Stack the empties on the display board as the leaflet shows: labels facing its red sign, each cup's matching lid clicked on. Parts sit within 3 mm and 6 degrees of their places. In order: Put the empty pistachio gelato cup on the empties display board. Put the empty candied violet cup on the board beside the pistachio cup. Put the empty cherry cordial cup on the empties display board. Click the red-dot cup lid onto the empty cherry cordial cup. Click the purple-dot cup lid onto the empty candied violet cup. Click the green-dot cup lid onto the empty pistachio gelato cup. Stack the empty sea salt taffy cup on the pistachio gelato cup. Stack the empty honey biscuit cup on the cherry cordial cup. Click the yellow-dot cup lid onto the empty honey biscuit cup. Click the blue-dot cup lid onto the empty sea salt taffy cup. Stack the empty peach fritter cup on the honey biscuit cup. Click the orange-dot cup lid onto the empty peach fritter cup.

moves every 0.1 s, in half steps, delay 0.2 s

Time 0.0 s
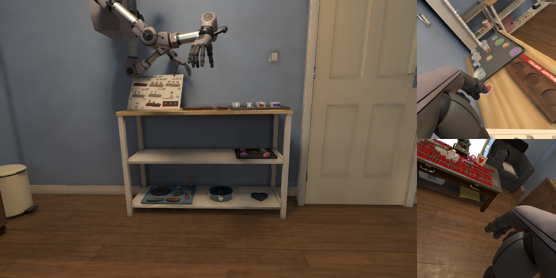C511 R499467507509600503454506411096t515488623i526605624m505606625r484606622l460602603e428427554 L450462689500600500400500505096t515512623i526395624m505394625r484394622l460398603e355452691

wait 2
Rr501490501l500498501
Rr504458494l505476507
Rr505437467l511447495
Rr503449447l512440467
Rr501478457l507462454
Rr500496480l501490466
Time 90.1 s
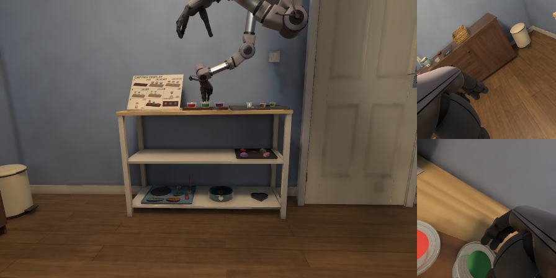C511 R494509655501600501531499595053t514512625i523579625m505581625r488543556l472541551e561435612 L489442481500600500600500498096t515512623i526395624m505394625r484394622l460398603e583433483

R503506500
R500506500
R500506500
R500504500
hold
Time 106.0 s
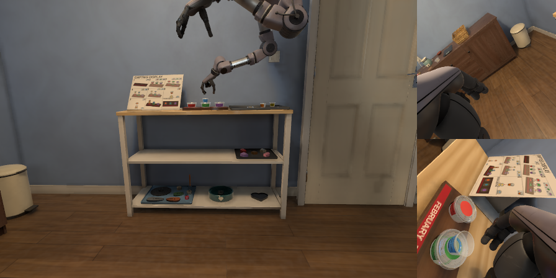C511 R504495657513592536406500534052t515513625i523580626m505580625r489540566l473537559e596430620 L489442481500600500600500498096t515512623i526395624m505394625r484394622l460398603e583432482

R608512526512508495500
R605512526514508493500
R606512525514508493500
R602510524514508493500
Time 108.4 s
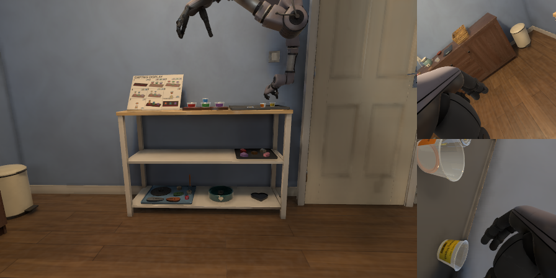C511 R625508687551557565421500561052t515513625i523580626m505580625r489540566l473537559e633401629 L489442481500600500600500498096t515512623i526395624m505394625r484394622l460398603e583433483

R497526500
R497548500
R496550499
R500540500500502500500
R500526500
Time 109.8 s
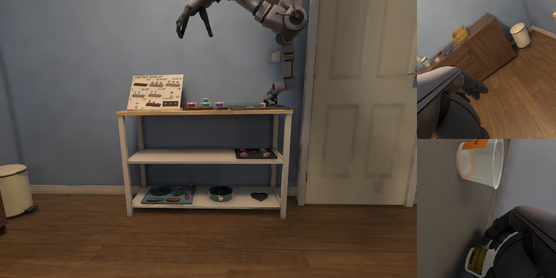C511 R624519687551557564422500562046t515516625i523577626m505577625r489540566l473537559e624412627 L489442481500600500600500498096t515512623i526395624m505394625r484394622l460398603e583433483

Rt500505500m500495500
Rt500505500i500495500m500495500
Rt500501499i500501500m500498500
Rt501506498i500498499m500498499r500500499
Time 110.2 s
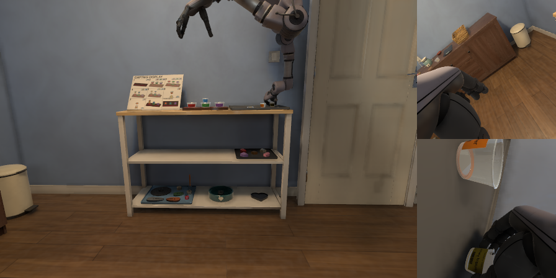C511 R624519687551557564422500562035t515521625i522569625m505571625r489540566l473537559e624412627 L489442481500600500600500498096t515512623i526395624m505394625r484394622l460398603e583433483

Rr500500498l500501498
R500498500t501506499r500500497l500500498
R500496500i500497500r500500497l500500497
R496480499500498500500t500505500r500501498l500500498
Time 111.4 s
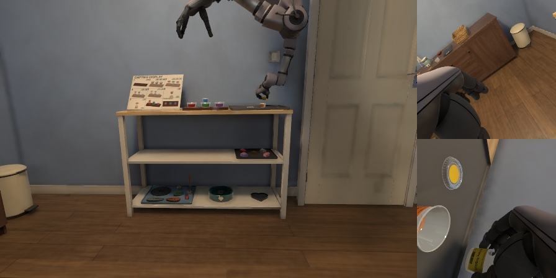C511 R604507682547557567418500558033t515522625i522569626m505571625r489541562l473538556e632404627 L489442481500600500600500498096t515512623i526395624m505394625r484394622l460398603e583433483

R391490475501492501500
R390488477500494500500
R392488477500494500500
R392490477500492500500
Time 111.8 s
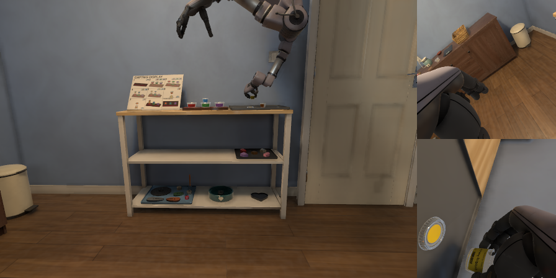C511 R580504677543557570415500553033t515522625i522569626m505571625r489541561l473539555e627410624 L489442481500600500600500498096t515512623i526395624m505394625r484394622l460398603e583433483

R392490477500492500500
R391488475500492500500
R391488475500492500500
R392490477500492500500
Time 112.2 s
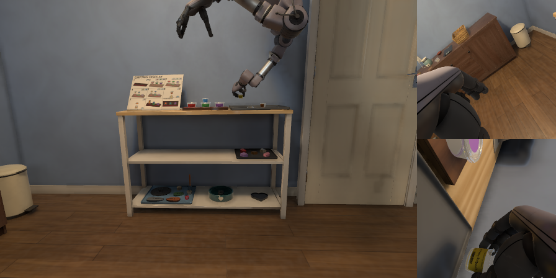C511 R557502673540557571413500549033t515522625i522569626m505571625r489541561l473539555e618418620 L489442481500600500600500498096t515512623i526395624m505394625r484394622l460398603e583433483

R394490478501494501500
R392488477501494501500
R392488477499492501500
R391490475499492501500
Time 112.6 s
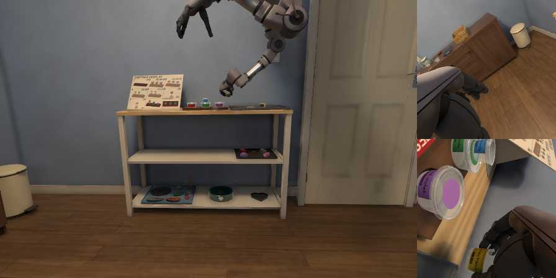C511 R533500668536557574410500544033t515522625i522569626m505571625r489541561l473539555e605427615 L489442481500600500600500498096t515512623i526395624m505394625r484394622l460398603e583433483

R392490477500492500500
R392488477500492500500
R392488477500492500500
R392490477500494500500
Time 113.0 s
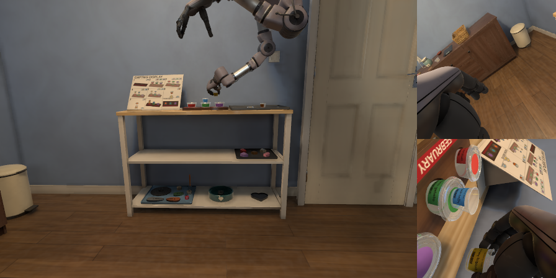C511 R510497663532557576408500539033t515522625i522569626m505571625r489541561l473539555e589433611 L489442481500600500600500498096t515512623i526395624m505394625r484394622l460398603e583433483

R392490477499494501500
R392500477499492501500
R402518478499492499500
R422534482499494499500
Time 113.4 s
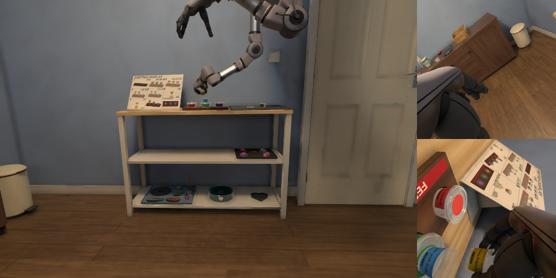C511 R486495658529557577406500535033t515522625i522569626m505571625r489541561l473539555e569435607 L489442481500600500600500498096t515512623i526395624m505394625r484394622l460398603e583433483

R455542490499496501500
R484536497
R497518500
hold
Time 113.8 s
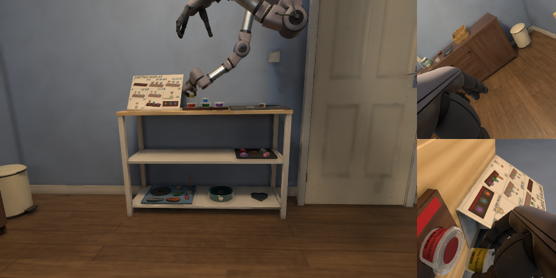C511 R469501654526557578405500531033t515522625i522569626m505571625r489541561l473539555e551433606 L489441481500600500600500498096t515512623i526395624m505394625r484394622l460398603e583433483

hold
hold
R500512500496498502500
R500522503494498500500
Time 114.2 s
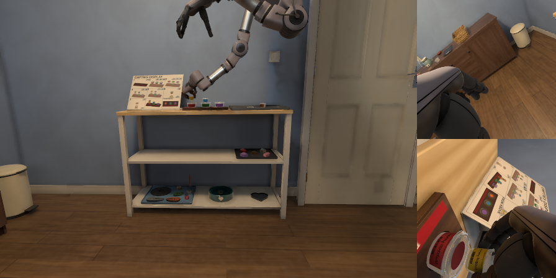C511 R469503654525557578405500531033t515522625i522569626m505571625r489541561l473539555e549433606 L489442481500600500600500498096t515512623i526395624m505394625r484394622l460398603e583433483

R500522503
R499516499499500501500
R500512497
hold
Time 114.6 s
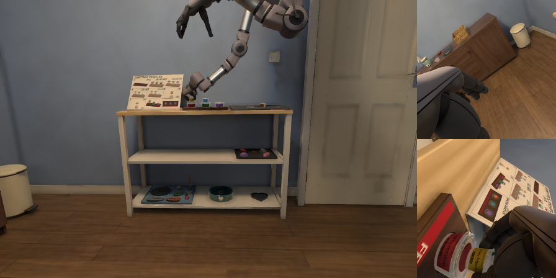C511 R469507654524559577405500530033t515522625i522569626m505571625r489541561l473539555e548433607 L489442481500600500600500498096t515512623i526395624m505394625r484394622l460398603e583433483

R499502501
R500502500
hold
hold
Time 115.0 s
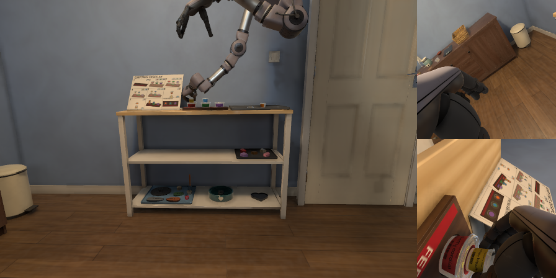C511 R469508654524559577405500530033t514522625i522569625m505570625r489541561l473539555e546432607 L489442481500600500600500498096t515512623i526395624m505394625r484394622l460398603e583433483

Rt500502500i500499500m500499500
Rt501500500i500499500m500499500
R500500500t500499500i500501500m500501500
hold
Rt500499500i500502500m500502500
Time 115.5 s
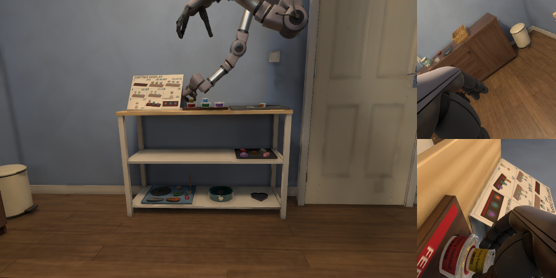C511 R469509654524559577405500530034t514521625i522569626m505571625r489541561l473539555e546432607 L489442481500600500600500498096t515512623i526395624m505394625r484394622l460398603e583433483

Rt500499500m500502500
Rt500495500i500505500m500505500
Rt500493500i501509500m500508500r500500503l500499502
Rt501494500i501509500r500499504l500499503
Rl500499504
Rr500500502
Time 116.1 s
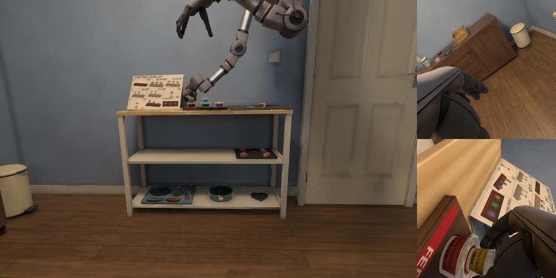C511 R469509654524559577405500530045t514516625i523575626m505577625r489541561l473539555e546432607 L489442481500600500600500498096t515512623i526395624m505394625r484394622l460398603e583433483

hold
R500494500r500500501
R500484500
R501482499
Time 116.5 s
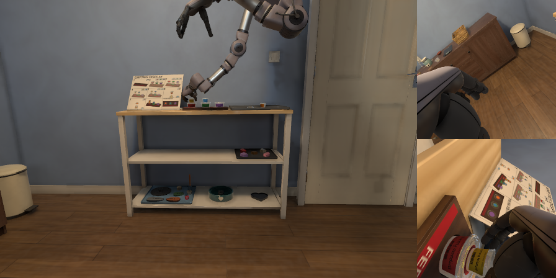C511 R469509654524559577405500530052t515513625i524580626m505580625r489540565l473538559e546432607 L489442481500600500600500498096t515512623i526395624m505394625r484394622l460398603e583433483

R501484499
R500482500
R499478501
R501482501
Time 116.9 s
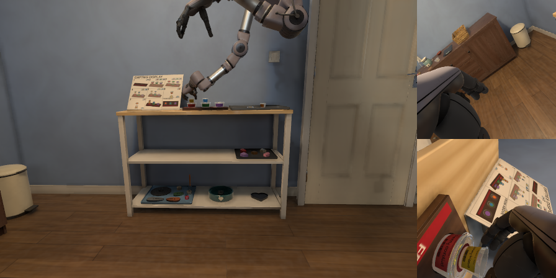C511 R469505654524560577405500530053t515513625i524580626m505580625r489540566l473538559e549433607 L489442481500600500600500498096t515512623i526395624m505394625r484394622l460398603e583433483

hold
R500498500
hold
hold
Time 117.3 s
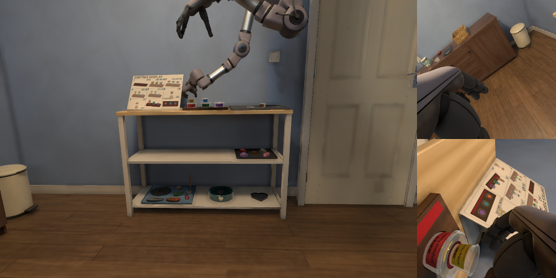C511 R469502654524559577404500530053t515513625i524580626m505580625r489540566l473538559e552434607 L489442481500600500600500498096t515512623i526395624m505394625r484394622l460398603e583433483

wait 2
Rt500498500i500504501m500495498
Rt500490500i501512501m500482489
Rt500481500i502519500m500469471
Rt500479498i502519498m500470458
Rt500485498m500485465
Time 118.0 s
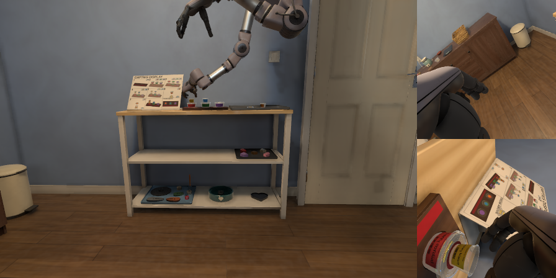C511 R469502654524559577405500530054t515510625i524586627m505573622r489540566l473538559e551434607 L489442481500600500600500498096t515512623i526395624m505394625r484394622l460398603e583433483

Rm500495480
Rm500499491
Rm500499496
R501498501t500505501i499497501
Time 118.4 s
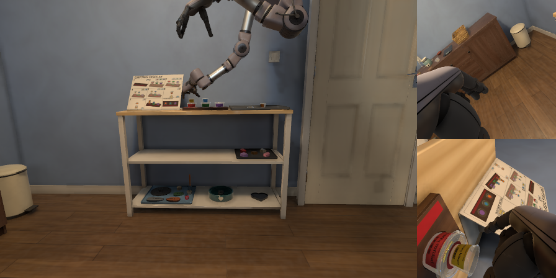C511 R469502654524559577405500530071t515488623i526604625m505545578r489540566l473538559e551434607 L489442481500600500600500498096t515512623i526395624m505394625r484394622l460398603e583433483

R516484503497504500500t500509501i499493501
R533472505493508502500t500511501i499490501
R556480509489518504500t500511500i499490500
R575494515485526505500t500510495i499490496
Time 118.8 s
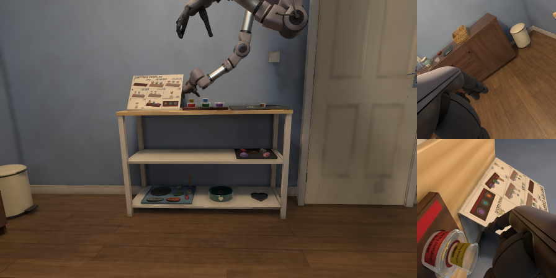C511 R470500654525560576405500531064t515493624i525601626m505544574r489540566l473538559e553434606 L489442481500600500600500498096t515512623i526395624m505394625r484394622l460398603e583433483

R582504519482528508500t500511490i499490492
R585510519482530511500t500505494i499493492
R583512518484530509500t500504493i500496493
R583512518484530509500t500503495i500497495
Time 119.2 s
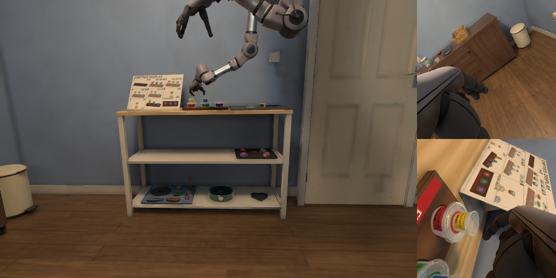C511 R485499657533570564411500546042t515508620i524586622m505544574r489540566l473538559e566435607 L489442481500600500600500498096t515512623i526395624m505394625r484394622l460398603e583432482

R585512519484530512500t500505499i499496500m500500499
R586512517485532514500t500500499i500500499m500499500
R586512517485530514500t500502500i500497499m500499500
R586512517485530514500t501510497i500490496m500500498r500500498l500500498
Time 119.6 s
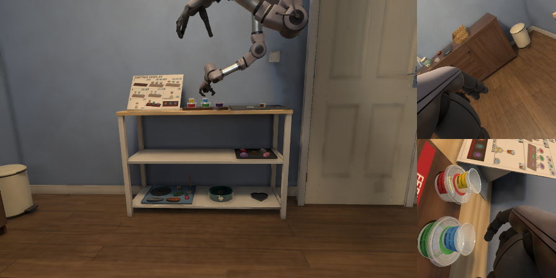C511 R501501659539579548422500562035t515513613i524581615m505544574r489540566l473538559e579434611 L489442481500600500600500498096t515512623i526395624m505394625r484394622l460398603e583432482

R585512519487530515500t500499499i500501499m500501500r500500501l500500501
R585514516488530516500t500501499i500499499r500500501l500500501
R587514516490530518500t500494499i501506499
R588512519491530516500t500497499m500500501
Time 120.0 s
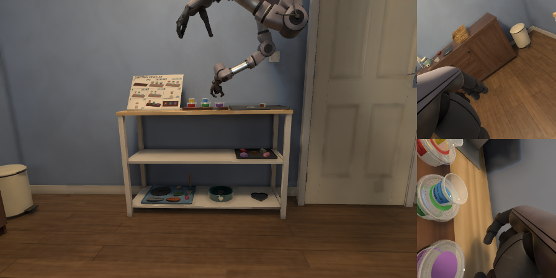C511 R522505663537588528440500580025t516519612i523574613m505543573r489540565l473538558e593431617 L489442481500600500600500498096t515512623i526395624m505394625r484394622l460398603e583432482

R588512519491530516500
R586514517491528519500
R587514516493528520500
R587514516494530519500
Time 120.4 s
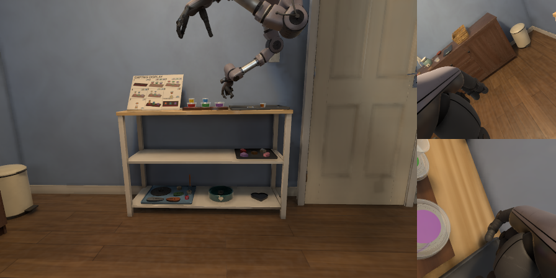C511 R541508666530594513460500591033t516514611i524580612m505544574r489540566l473538560e608424624 L489442481500600500600500498096t515512623i526395624m505394625r484394622l460398603e583432482

R589514514496530520500
R589514514496530520500
R587516516497528521500
R586518515498530520500
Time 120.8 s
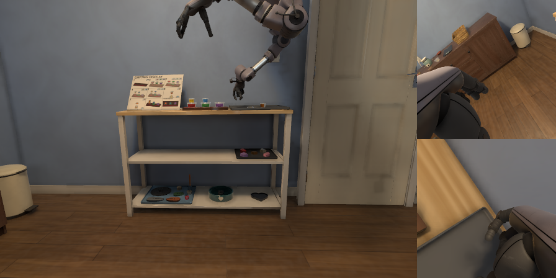C511 R559511669517598504481500598034t515513611i524580612m505544574r489540566l473538560e620414629 L489442481500600500600500498096t515512623i526395624m505394625r484394622l460398603e583432482

R573520511500524516500
R554522508499518513500
R530516505501510508500
R510506501500504503500
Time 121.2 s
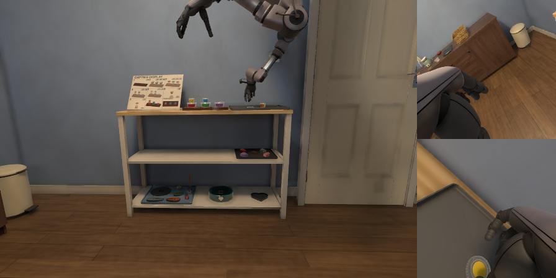C511 R576515672504600500501500600034t515513611i524580612m505544574r489540566l473538560e627407631 L489442481500600500600500498096t515512623i526395624m505394625r484394622l460398603e583433482

hold
hold
hold
hold
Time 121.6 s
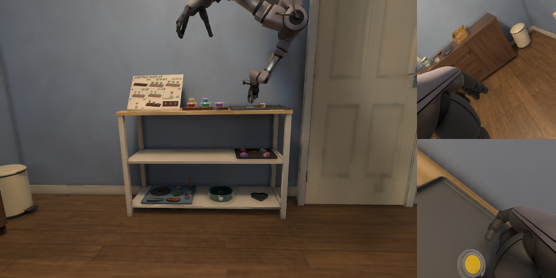C511 R580517673500600500506500600034t515513611i524580612m505544574r489540566l473538560e628406631 L489442481500600500600500498096t515512623i526395624m505394625r484394622l460398603e583433483

R497500500
hold
R499498501
hold
R500500500
hold
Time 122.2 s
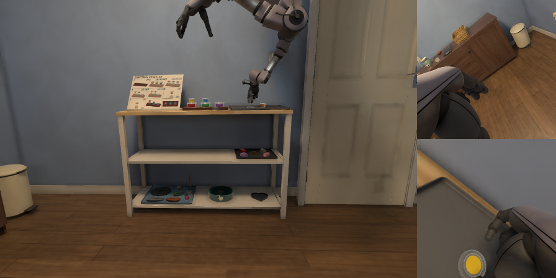C511 R580517673500600500506500600034t515513611i524580612m505544574r489540566l473538560e628406631 L489442481500600500600500498096t515512623i526395624m505394625r484394622l460398603e583433483

R500510500
R500528500
R501538499
R501534499
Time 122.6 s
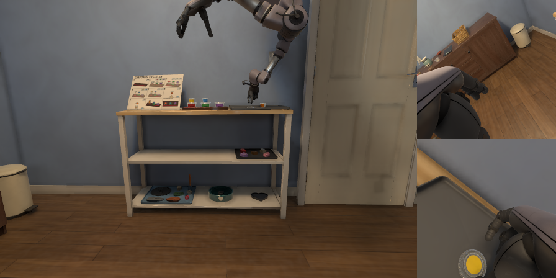C511 R580518673500600500505500600034t515513611i524580612m505544574r489540566l473538560e628407631 L489442481500600500600500498096t515512623i526395624m505394625r484394622l460398603e583433483

R501524499
R500516500
R501508501
hold
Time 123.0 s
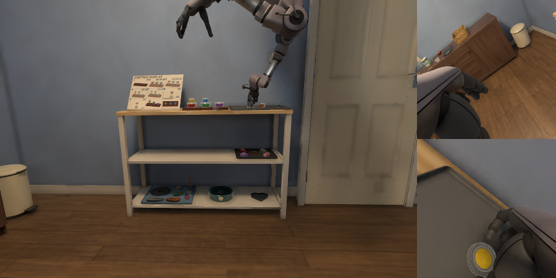C511 R580525672500600500506500600034t515513611i524580612m505544574r489540566l473538560e624412629 L489442481500600500600500498096t515512623i526395624m505394625r484394622l460398603e583433483

Ri500500501
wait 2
Rt500504498i500497498
Rt500505498i500495498
Rt500505498
Rt500503499i500497499
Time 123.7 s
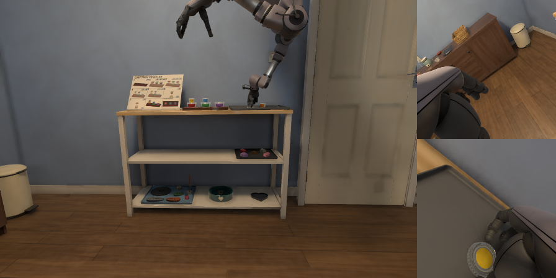C511 R580525673500600500505500600033t516514611i524579611m505544574r489540566l473538560e623412629 L489442481500600500600500498096t515512623i526395624m505394625r484394622l460398603e583433483

R500500500i500499499
Rt500506499i499495499m500500499r500500499l500500499
Rm500500498r500500498l500500498
Rm500500497
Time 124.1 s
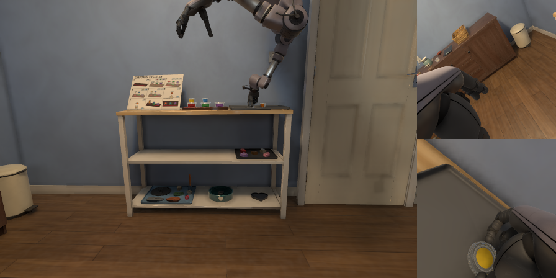C511 R580526673500600500505500600027t515518609i523575610m505544574r489540566l473538560e623412629 L489442481500600500600500498096t515512623i526395624m505394625r484394622l460398603e583433483

Rt501505499r500500498
R500498500t501506499i500495499l500500499
Rm500500499r500501498
R500498500t501507499i499493498m500500499l500500499
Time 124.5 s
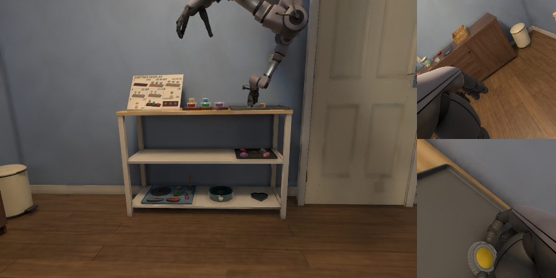C511 R580526673500600500506500600025t515519609i523574610m505544572r489540564l473538558e623412628 L489442481500600500600500498096t515512623i526395624m505394625r484394622l460398603e583433483

R493486499
R481466497t501509498i499492497m500500498r500500499l500501499
R457454494
R427458489t502510497i499490496r500500499l500501499
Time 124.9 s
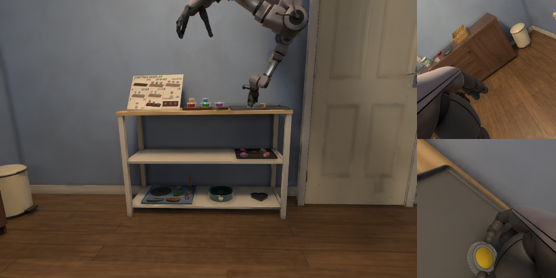C511 R580525672500600500506500600025t515519609i523574610m505544571r489541562l473538557e624412629 L489442481500600500600500498096t515512623i526395624m505394625r484394622l460398603e583433483

R404466485
R395474482t502512497i499489496m500500499r500500499l500500499
R397478484
R394480484t502513496i499488495m500500499l500500499
